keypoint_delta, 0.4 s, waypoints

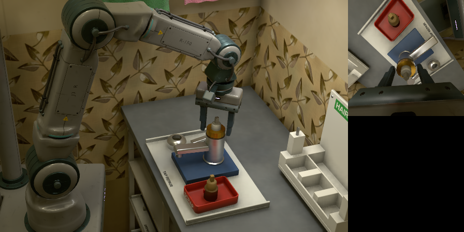R 137 879 1239, -1 100 0, -95 0 30, 58. Camera 1853, 2 56 83, 100 -3 0

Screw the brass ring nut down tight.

R500500499487500573513501429
